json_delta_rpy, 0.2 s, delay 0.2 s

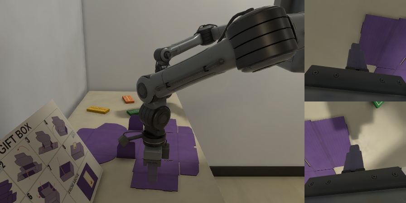R 503 -323 57, 0 2 -100, 0 -100 -2, 0. L 502 279 56, 0 -1 -100, 0 -100 1, 0. Base. Camera 466 879 510, 7 -94 -33, -100 -8 3

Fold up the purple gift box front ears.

{"right": {"position": {"x": -0.4, "y": -0.8, "z": -0.1}}}
